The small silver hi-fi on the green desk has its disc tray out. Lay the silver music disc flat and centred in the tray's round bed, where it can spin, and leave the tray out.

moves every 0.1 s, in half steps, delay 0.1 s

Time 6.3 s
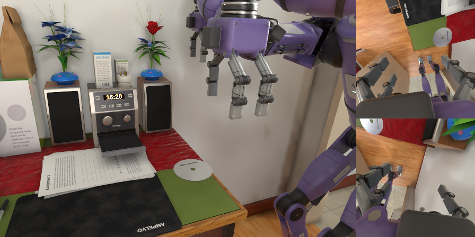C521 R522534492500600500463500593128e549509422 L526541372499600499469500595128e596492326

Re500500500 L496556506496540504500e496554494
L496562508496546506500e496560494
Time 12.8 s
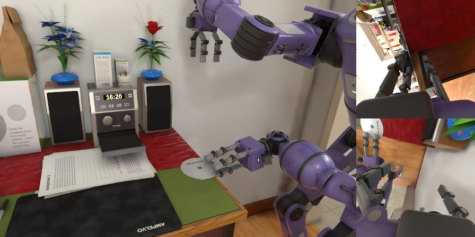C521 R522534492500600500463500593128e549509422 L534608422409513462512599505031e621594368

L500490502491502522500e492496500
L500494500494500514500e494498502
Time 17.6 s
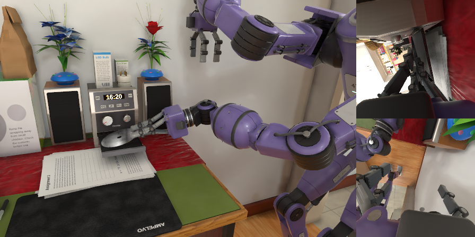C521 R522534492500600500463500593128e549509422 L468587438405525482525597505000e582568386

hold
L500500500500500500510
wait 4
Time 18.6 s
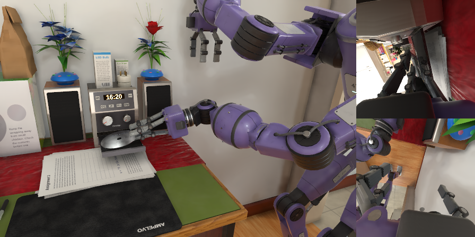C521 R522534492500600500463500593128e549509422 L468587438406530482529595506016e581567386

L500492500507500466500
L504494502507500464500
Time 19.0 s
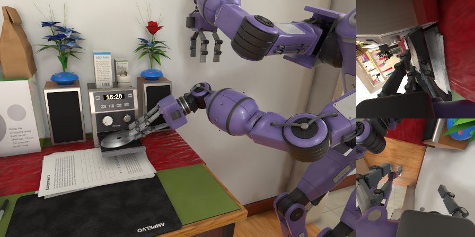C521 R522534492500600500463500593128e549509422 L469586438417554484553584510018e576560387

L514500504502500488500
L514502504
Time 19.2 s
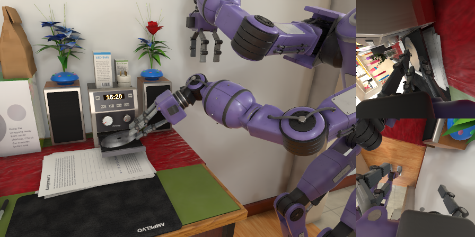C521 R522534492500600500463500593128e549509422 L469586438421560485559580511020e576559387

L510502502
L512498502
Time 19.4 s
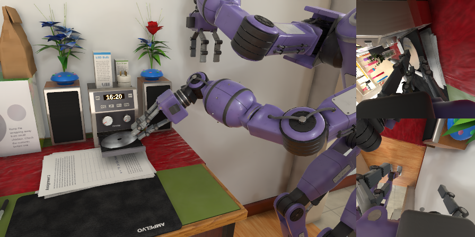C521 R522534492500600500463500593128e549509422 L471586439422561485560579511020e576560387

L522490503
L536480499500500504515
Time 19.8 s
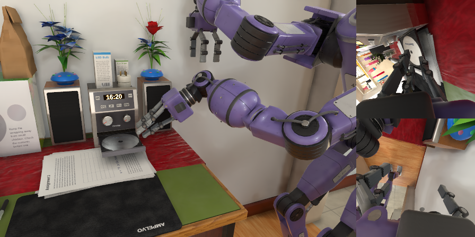C521 R522534492500600500463500593128e549509422 L477583439421559485558581511020e579563382

L556466485496500516500
L546470485496500514540
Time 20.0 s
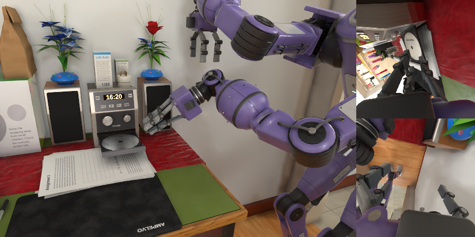C521 R522534492500600500463500593128e549509422 L484579437417554485553584510024e581565377

L534478489498498512500
L520488494498498508500
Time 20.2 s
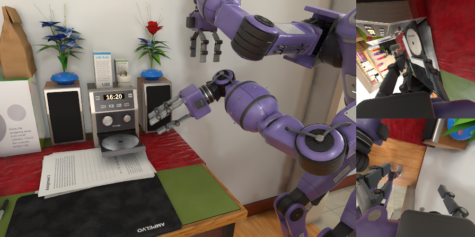C521 R522534492500600500463500593128e549509422 L488576436415551484550586509048e582566376

L508496498
hold
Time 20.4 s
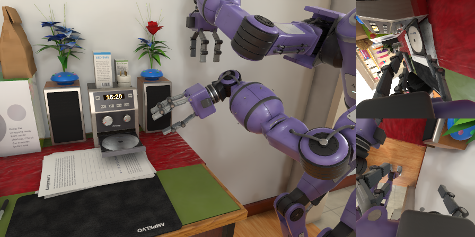C521 R522534492500600500463500593128e549509422 L490575435414547484547588509060e584567374

L500498498
hold
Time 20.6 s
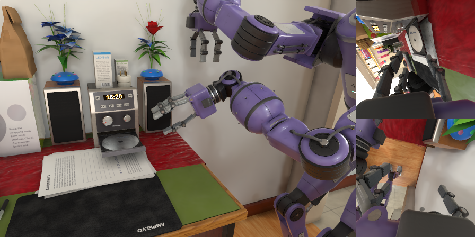C521 R522534492500600500463500593128e549509422 L490575435414547483547588509061e584567374

hold
hold
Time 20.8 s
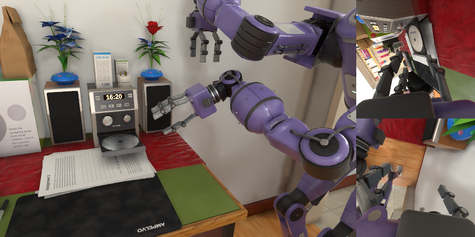C521 R522534492500600500463500593128e549509422 L491574435414547483547588509061e584567374

hold
hold
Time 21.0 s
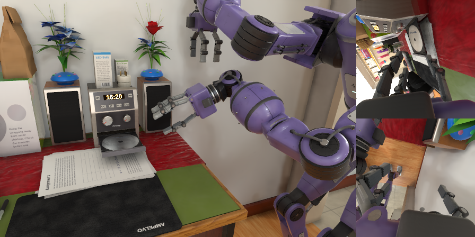C521 R522534492500600500463500593128e549509422 L491574435414547483547588509061e584567374

hold
hold
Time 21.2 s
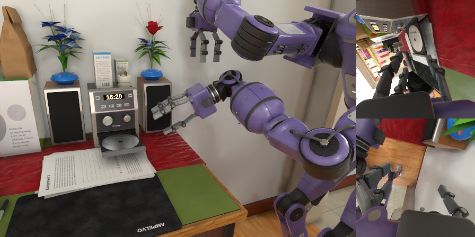C521 R522534492500600500463500593128e549509422 L491574435414547483547588509061e584567374

hold
hold
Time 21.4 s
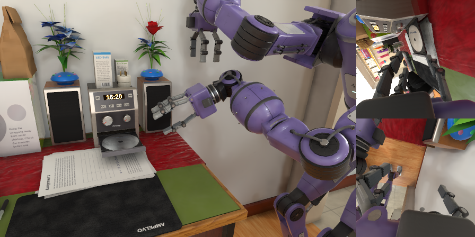C521 R522534492500600500463500593128e549509422 L491574435414547483547588509061e584567374

done
